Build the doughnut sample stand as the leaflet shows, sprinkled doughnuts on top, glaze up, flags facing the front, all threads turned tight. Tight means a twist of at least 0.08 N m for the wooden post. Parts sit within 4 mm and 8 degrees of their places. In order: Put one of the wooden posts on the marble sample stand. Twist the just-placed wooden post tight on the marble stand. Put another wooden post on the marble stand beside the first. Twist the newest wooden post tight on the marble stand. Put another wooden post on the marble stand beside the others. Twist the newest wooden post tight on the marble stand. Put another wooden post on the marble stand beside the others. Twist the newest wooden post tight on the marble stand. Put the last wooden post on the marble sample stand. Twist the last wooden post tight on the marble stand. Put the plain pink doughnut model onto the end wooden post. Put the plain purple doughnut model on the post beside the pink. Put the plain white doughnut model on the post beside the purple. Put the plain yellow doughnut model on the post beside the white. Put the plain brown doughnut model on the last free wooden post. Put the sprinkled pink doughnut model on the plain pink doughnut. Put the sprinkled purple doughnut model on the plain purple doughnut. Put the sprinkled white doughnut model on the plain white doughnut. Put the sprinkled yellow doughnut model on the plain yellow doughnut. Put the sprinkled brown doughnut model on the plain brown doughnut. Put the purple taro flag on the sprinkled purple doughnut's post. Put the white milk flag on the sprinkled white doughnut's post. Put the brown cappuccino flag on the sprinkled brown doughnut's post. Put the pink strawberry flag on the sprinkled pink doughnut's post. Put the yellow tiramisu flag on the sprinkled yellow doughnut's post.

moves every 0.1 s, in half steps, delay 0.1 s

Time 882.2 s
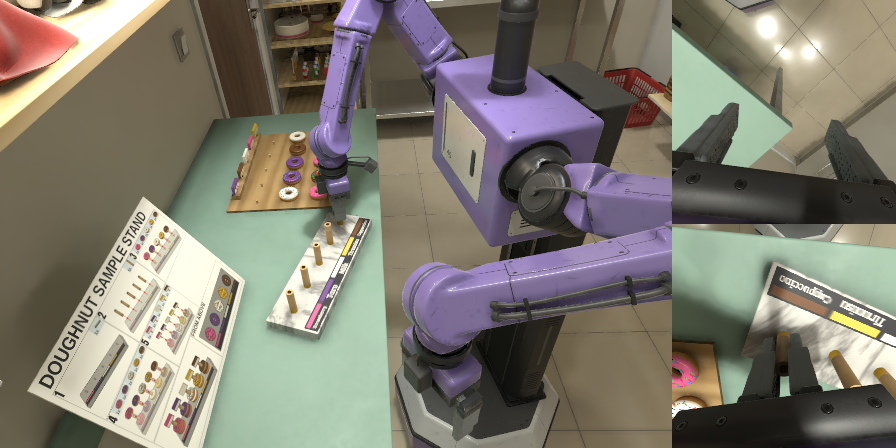C541 R482684467500600500513500401015e514558498 L520657328500600500552500414094e601583330

R502502500500652500500
R502502500500654500500
R502502500500646500500e529502448
R502502500500608500500
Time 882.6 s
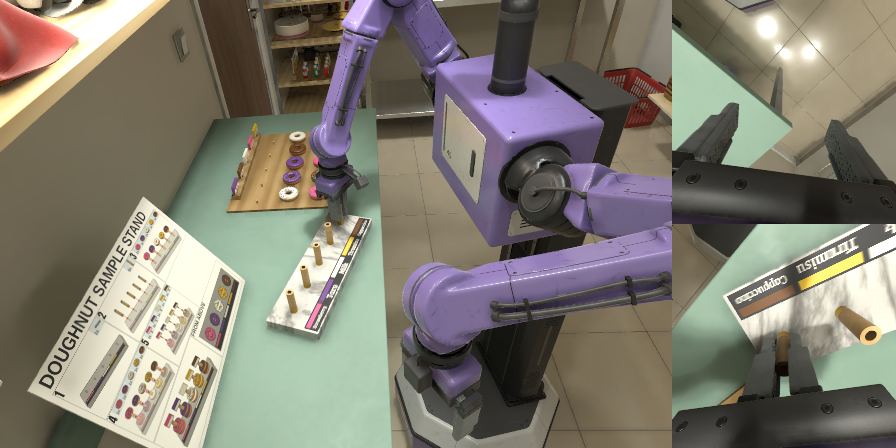C541 R482684467500600500436500423015e519557490 L520657328500600500552500414094e601583330

hold
hold
hold
hold
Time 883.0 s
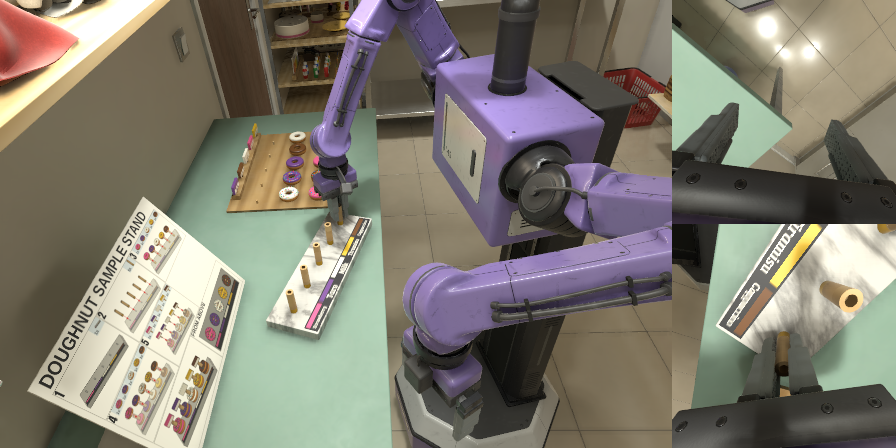C541 R482684467500600499413500451015e521557485 L520657328500600500552500414094e601583330

hold
R502502500502502500510
R502502500502502500508
hold
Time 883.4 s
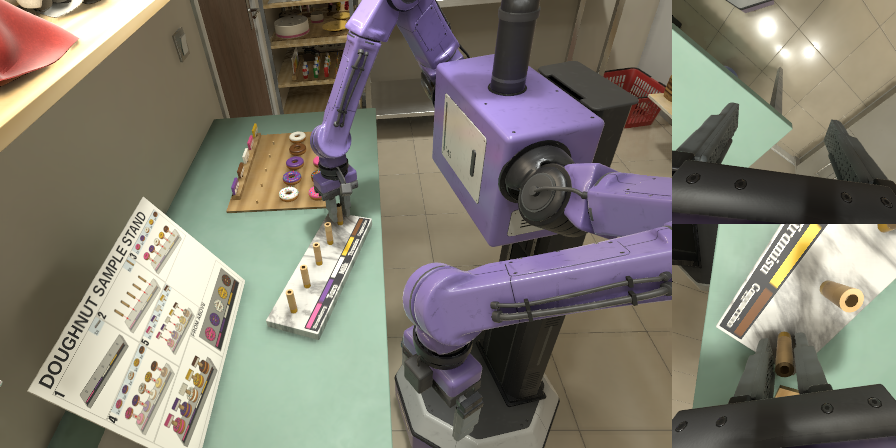C541 R483684467500600500413500452024e521557485 L520657328500600500552500414094e601583330

R500500500500500500500
R500500500500474500500
R500500500498430500500
R500500500500386500500
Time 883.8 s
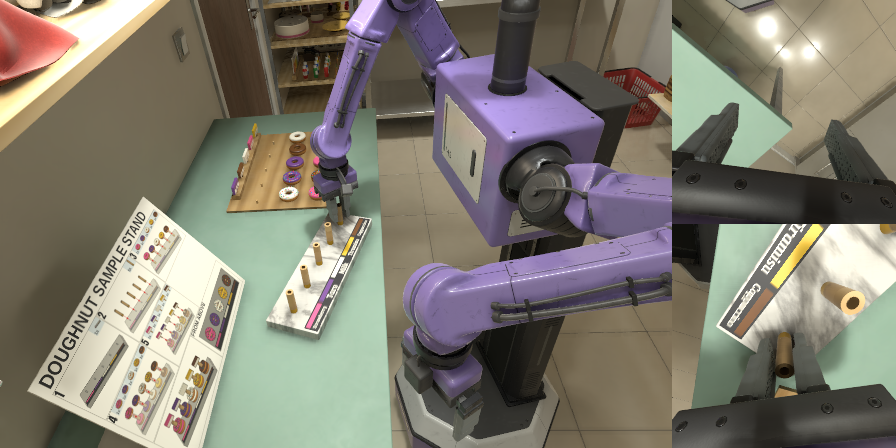C541 R483684467500600500415500447023e521557484 L520657328500600500552500414094e601583330

R500500500500360500500e466500559
R500500502500350500500
R500500500500348500500
R500498500500348500500
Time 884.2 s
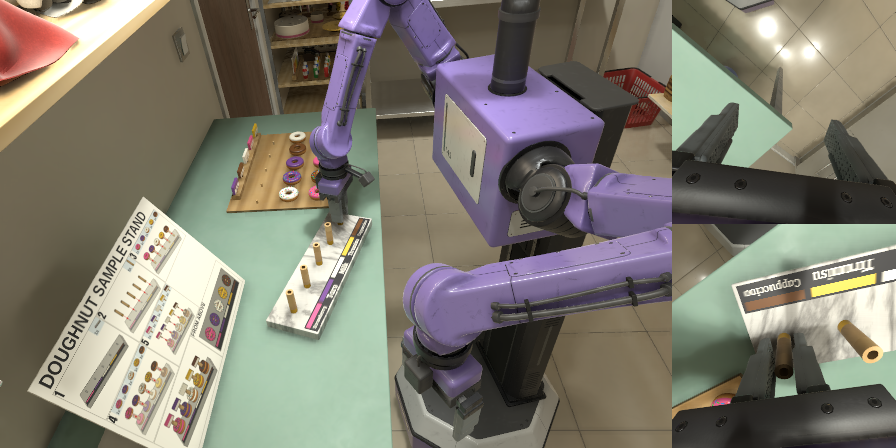C541 R483684467500600500473500404023e517557492 L520657328500600500552500414094e602583330

R500500500500348500500
R500500500500348500500
R498500500500348500500
R498500500500348500500
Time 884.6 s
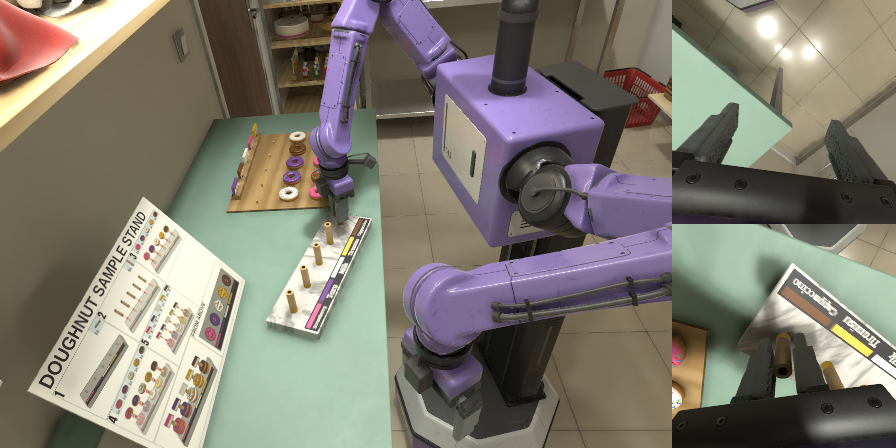C541 R483684467500600500553500415023e511559502 L520657328500600500552500414094e602583330

R498500500500348500500e456532578
R500500500500348500500
R500500500500348500500
R500500502500348500500
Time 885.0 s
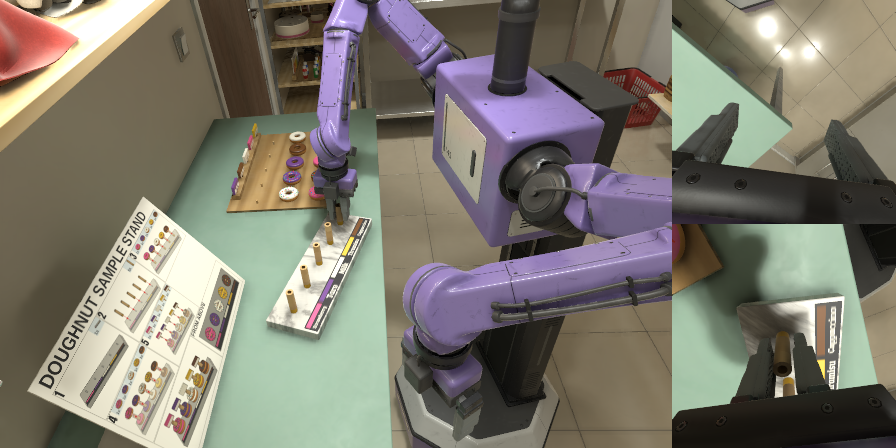C541 R483684467500600500599500483023e505563514 L520657328500600500552500414094e602583330

R500500502500348500500e465552571
R500498500500348500500
R500498500498348500500
R498500500498348500500e474556557
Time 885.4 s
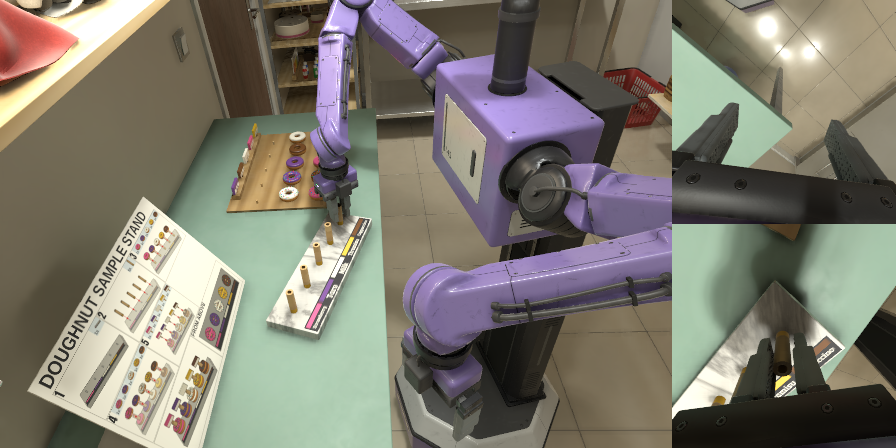C541 R483684467500600500579499562023e499571525 L520657328500600500552500414094e602583330

R498500500498348500500
R500500500500348502500e480556546
R500500500500348502500
R500500500500372502500
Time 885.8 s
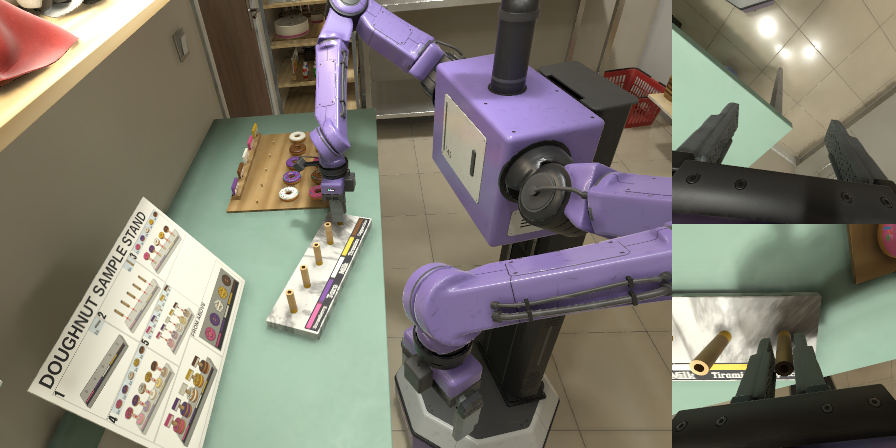C541 R483684467500600500507500600023e496580534 L520657328500600500552500414094e601583330

R500500500500416500500
hold
hold
R500500500500498500487
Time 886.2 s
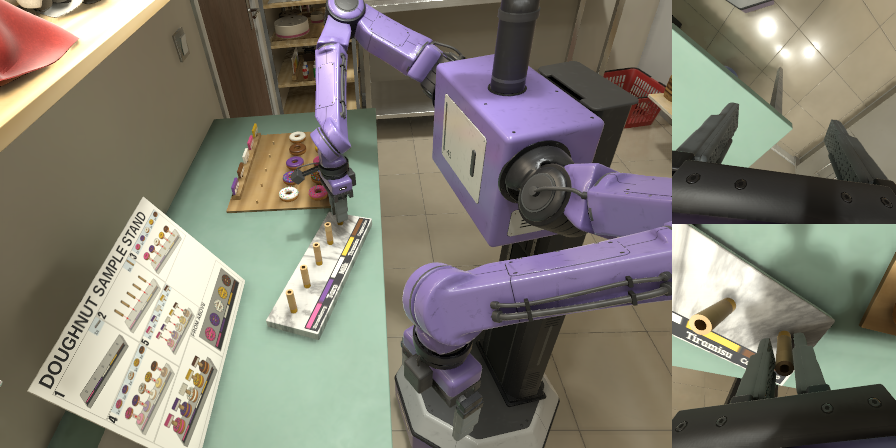C541 R483684467500600500461500592023e494585538 L520657328500600500552500414094e602583330

hold
hold
hold
R500500500500526500500
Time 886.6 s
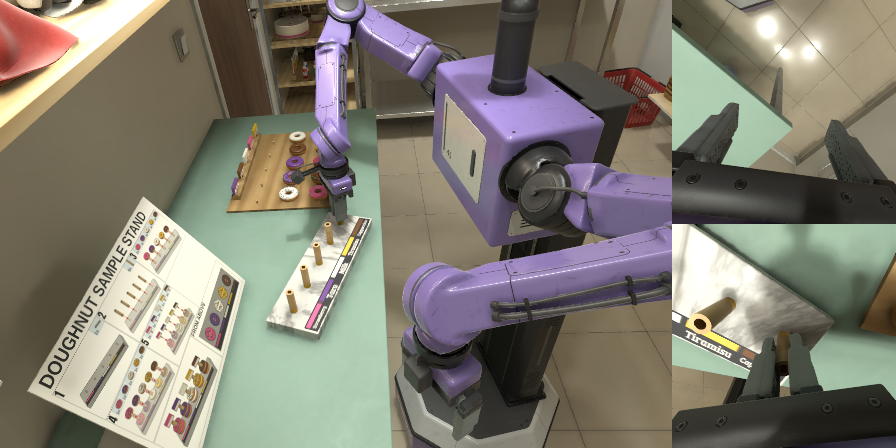C541 R483684468500600500461500592015e494585538 L520657328500600500552500414094e601583330

R500500500500570500494e506482488
R500500500500614500500
R500500500500640500500
R500500500500650500500e517448459
